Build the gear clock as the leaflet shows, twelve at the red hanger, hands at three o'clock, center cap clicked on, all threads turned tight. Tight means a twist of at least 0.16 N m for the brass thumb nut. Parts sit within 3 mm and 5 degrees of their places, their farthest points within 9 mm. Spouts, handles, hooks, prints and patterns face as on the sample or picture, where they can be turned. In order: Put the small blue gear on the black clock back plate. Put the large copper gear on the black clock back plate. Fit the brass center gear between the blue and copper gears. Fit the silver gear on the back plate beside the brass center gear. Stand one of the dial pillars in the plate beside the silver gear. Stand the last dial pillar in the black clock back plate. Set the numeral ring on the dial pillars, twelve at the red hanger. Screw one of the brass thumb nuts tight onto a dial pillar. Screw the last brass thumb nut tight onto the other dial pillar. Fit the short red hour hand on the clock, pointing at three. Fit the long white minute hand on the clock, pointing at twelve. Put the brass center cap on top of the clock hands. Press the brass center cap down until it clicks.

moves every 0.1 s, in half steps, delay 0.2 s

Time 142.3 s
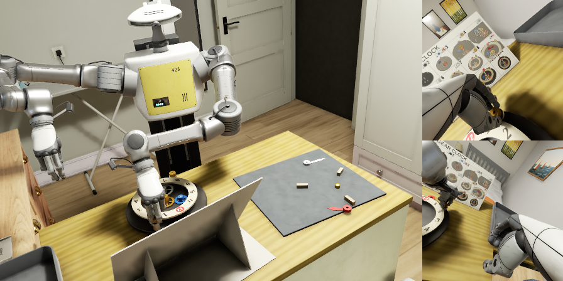C529 R364639477501600500527500404038t514523634i526578635m507578636r489543571e295576561 L435675456500600500457500590016t515471634i526441635m507437635r489453560e497633531

Lt500487497
Lt501486497i498506498
Lt501486497
Lt501486496
L501502503t501486496
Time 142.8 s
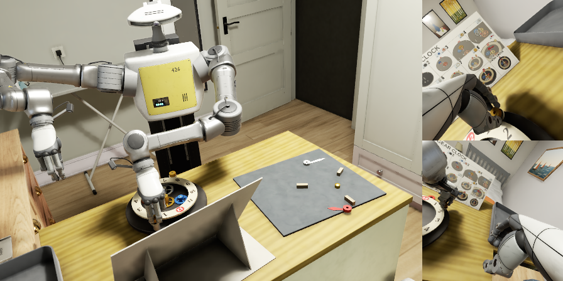C529 R364639477501600500527500404038t514523634i526578635m507578636r489543571e295577561 L435675456500600500457500590016t515471634i526441636m507437635r489453560e497633531

L501502503499500502500t501486496
L501504503t500487497
L501508503t500487497
L501510503t500487497
Lt500487497
Lt500487497
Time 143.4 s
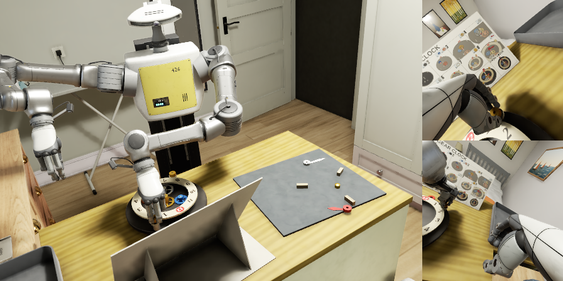C529 R364639477501600500527500404038t514523634i526578635m507578636r489543571e295577561 L435675456500600499457500590016t515471634i526441636m507437635r489453560e498633531

L501502503t500487497
Lt500487497
Lt500487497
L501502503t500487497
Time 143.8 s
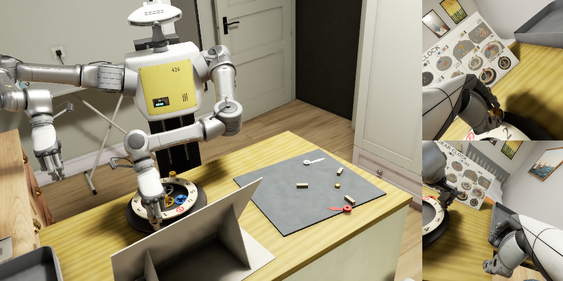C529 R364639477501600500527500404038t514523634i526578635m507578636r489543571e295577561 L435675456500600500457500590016t515471634i526441636m507437635r489453560e498633531

Lt500487497
Lt500487497
Lt500487497
Lt500487497
L499504502503500499500t500487497
L499508502t500487497
L501510503500500500500t500487497
Lt500487497
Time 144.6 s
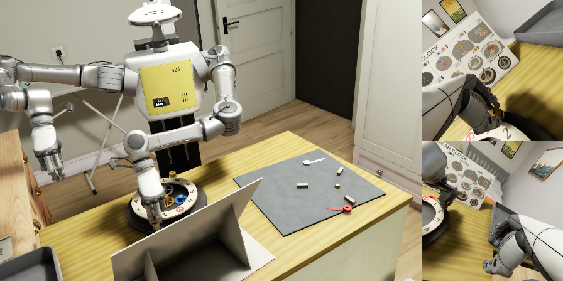C529 R364639477501600500527500404038t514523634i526578635m507578636r489543571e295577561 L435675456500600501457499590016t515471634i526441636m507437635r489453560e497633531

Lt500487497
Lt500487497
Lt500487497
Lt500493498i499504498m500502499
L501504503t500499500i500501500m500501500
L501502503t500501500i500499500m500499500
hold
Lt500501500i500499500m500499500
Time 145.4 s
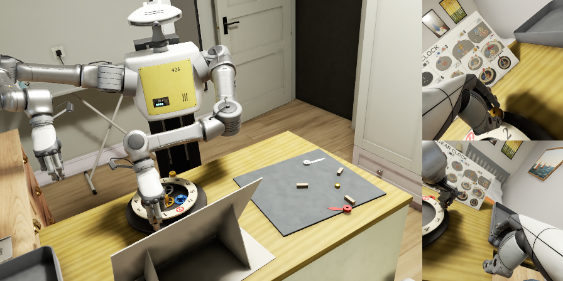C529 R364639477501600500527500404038t514523634i526578635m507578636r489543571e295577561 L435675456500600500457500590018t515472634i526440636m507436635r489453560e497633531

Li500498500m500498500
L501500503t499504500i500495500m500495500
Lt499505500i499489500m500490500r500502505
L497500496t499503500i500488500m500492500r500503507
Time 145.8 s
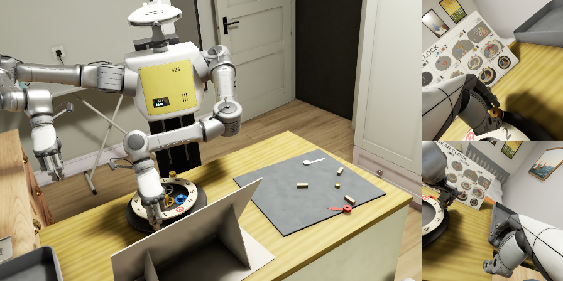C529 R364639477501600500527500404038t514523634i526578635m507578636r489543571e295577561 L435675456500600500457500590022t515474634i526438636m507434635r489453560e497633531

L493502487t500500499r500503507
L495504488t500498500m500499500r500501506
L507504504t500497500i500499500
L521502515r500500503
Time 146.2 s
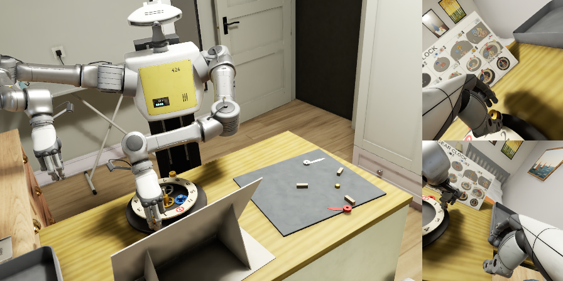C529 R364639477501600500527500404038t514523634i526578635m507578636r489543571e295577561 L434675454500600501457499590035t514477634i526426636m507426635r489456568e495633530

L531500513t501496500
L526500515
L508502529
L489502530
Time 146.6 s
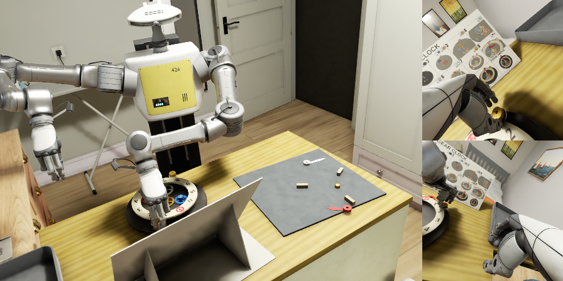C529 R364639477501600500527500404038t514523634i526578635m507578636r489543571e295577561 L438675456500600500457500590033t514475634i526426636m507426635r489456571e501634531

L475500514
L468500497
L464500487i500503499
L477500479
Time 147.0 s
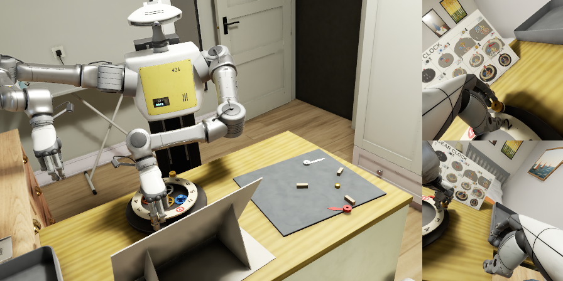C529 R364639477501600500527500404038t514523634i526578635m507578636r489543571e295577561 L434675459500600500457500590032t515473634i526424636m507426635r489456571e498635531

L500500473m500503500e483476494
L521500479m500502500e504482496
L530500499
L526502515
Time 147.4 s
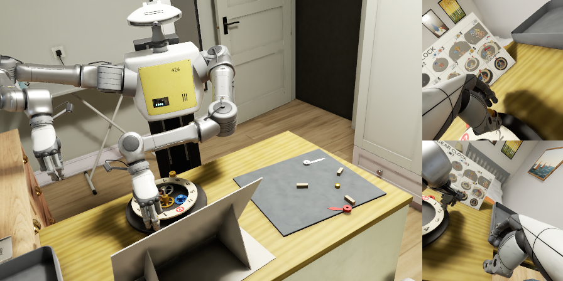C529 R364639477501600500527500404038t514523634i526578635m507578636r489543571e295577561 L433675454500600501457500590030t515473634i526427635m507426636r489456571e494632530

L532500512
L527500513t501497500
L511500528
L491502531
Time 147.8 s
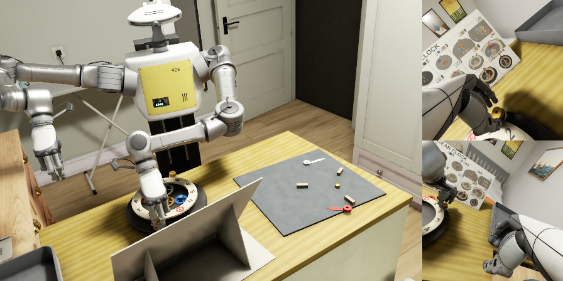C529 R364639477501600500527500404038t514523634i526578635m507578636r489543571e295577561 L438675456500600500457500590031t514474635i526427635m507427636r489456571e501634531

L474502516
L466500496
L464500487t500501500
L477500479
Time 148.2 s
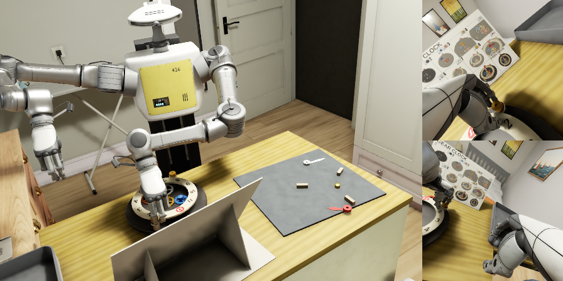C529 R364639477501600500527500404038t514523634i526578635m507578636r489543571e295577561 L434675459500600500457500590030t515472634i526425635m507426636r489456571e498635531

L500500473
L521500479m500501499
L529500501
L529502514e530494499
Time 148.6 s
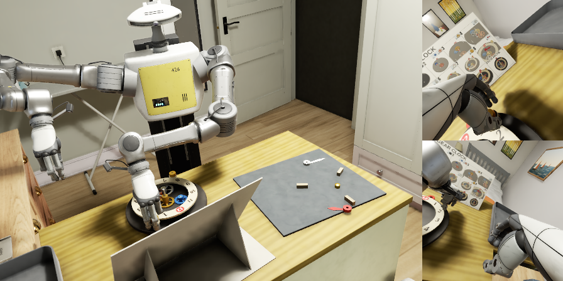C529 R364639477501600500527500404038t514523634i526578635m507578636r489543571e295577561 L433675454500600501457499590030t515473634i526427635m507427636r489456571e494633531

L532502512t500498499e530494499
L525500512t501497499
L509500527t501496499
L488500532t501496499
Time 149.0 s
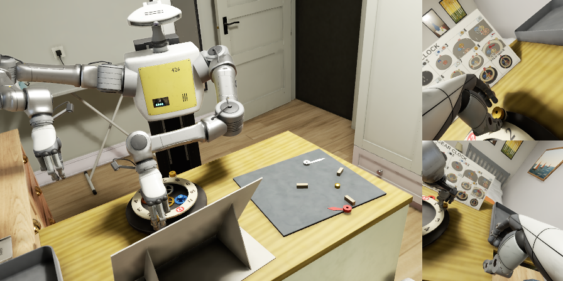C529 R364639477501600500527500404038t514523634i526578635m507578636r489543571e295577561 L438675456500600500457500590031t514474634i526427635m507426635r489456571e501634531

L476500517t500499500
L468500497
L464502487t500501501
L477502479
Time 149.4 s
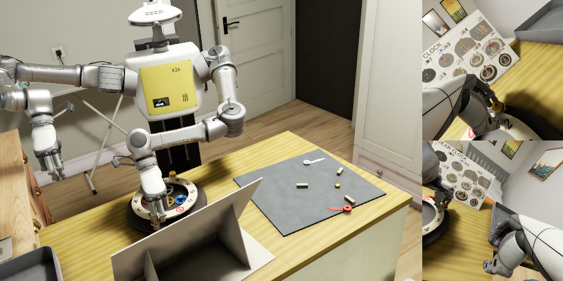C529 R364639477501600500527500404038t514523634i526578635m507578636r489543571e295577561 L434675459500600500457500590030t515471634i526425635m507426635r489456571e498635531

L500500473
L520498478
L527500500
L529502514
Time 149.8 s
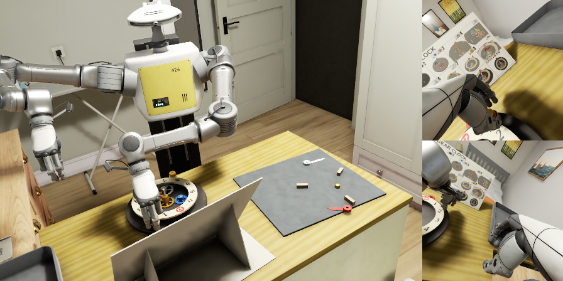C529 R364639477501600500527500404038t514523634i526578635m507578636r489543571e295577561 L433675454500600501457499590030t515472634i526427635m507426635r489456571e494633530

L532502512
L527500513e524496501
L511502528t501496499e520496501
L491502531
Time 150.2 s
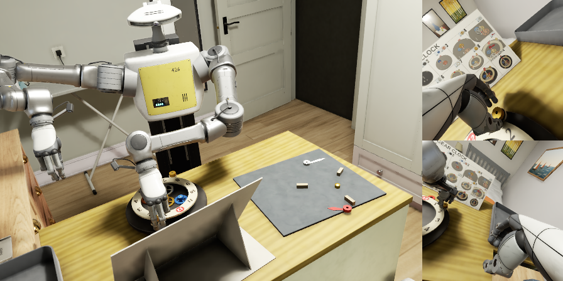C529 R364639477501600500527500404038t514523634i526578635m507578636r489543571e295577561 L438675456500600500457500590031t514474635i526427635m507426635r489456571e500634531

L474500516
L466498496t500501500
L464500487
L478502480
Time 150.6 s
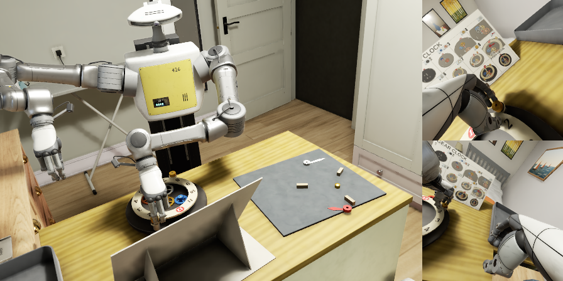C529 R364639477501600500527500404038t514523634i526578635m507578636r489543571e295577561 L434675459500600500457500590030t515472634i526425635m507426635r489456571e498634531

L500500473
L520500478
L527500500
L529500514
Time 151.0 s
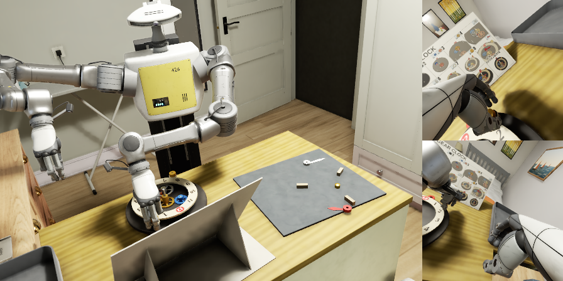C529 R364639477501600500527500404038t514523634i526578635m507578636r489543571e295577561 L433675454500600501457499590030t515472634i526427635m507426635r489456571e494633530

L532500512t500498500
L527500513
L510502529t501496499
L491502531e503498499
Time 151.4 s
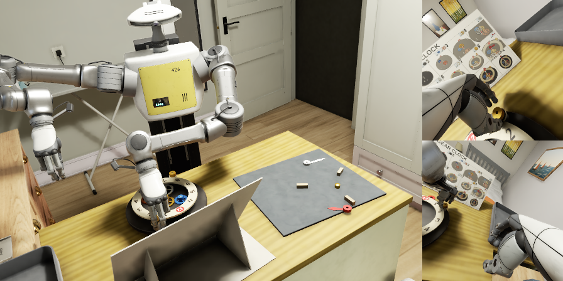C529 R364639477501600500527500404038t514523634i526578635m507578636r489543571e295577561 L438675456500600500457500590032t514474634i526427635m507426635r489456571e500635531

L474500516t500499500
L466500496
L464500487
L477500479t500501500
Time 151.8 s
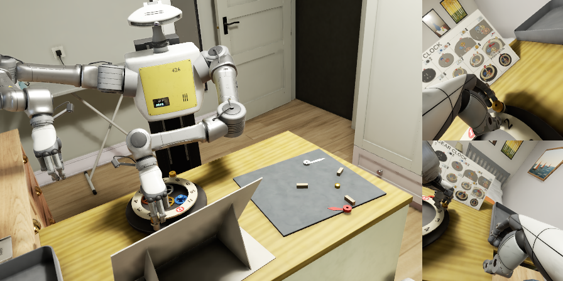C529 R364639477501600500527500404038t514523634i526578635m507578636r489543571e295577561 L434675459500600500457500590030t515472634i526425635m507426635r489456571e498635531

L500500473
L520500478
L527500500
L527500513
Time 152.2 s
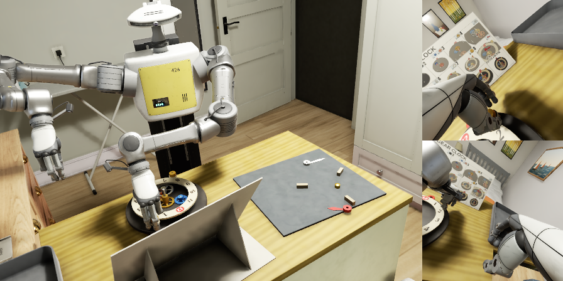C529 R364639477501600500527500404038t514523634i526578635m507578636r489543571e295577561 L433675454500600501457499590030t515473634i526427635m507426635r489456571e494633530

L532500512t500498500
L522502509
L495504511t501495499
L479504510e481490497
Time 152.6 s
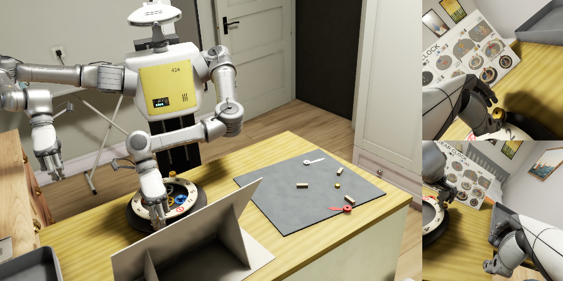C529 R364639477501600500527500404038t514523634i526578635m507578636r489543571e295577561 L438675456500600500457500590032t514475634i526427635m507426635r489456571e500635531

L483502507t501497500
Lt500499500
Lt500501500
Lt500502500
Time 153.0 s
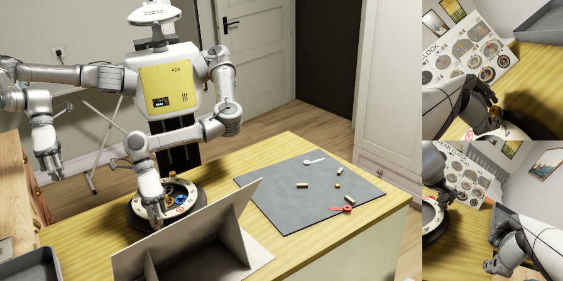C529 R364639477501600500527500404038t514523634i526578635m507578636r489543571e295576561 L434676457500600500457500590028t515471634i526427635m507426635r489456571e498634531

hold
hold
L503500504
hold
hold
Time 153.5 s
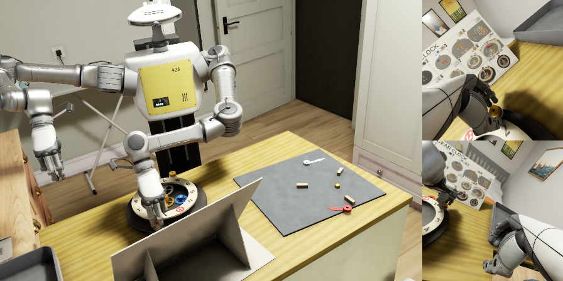C529 R364639477501600500527500404038t514523634i526578635m507578636r489543571e295576561 L435676457500600500457500590030t515472634i526427635m507426635r489456571e498634531

hold
L496498487
L492496476
L499496488
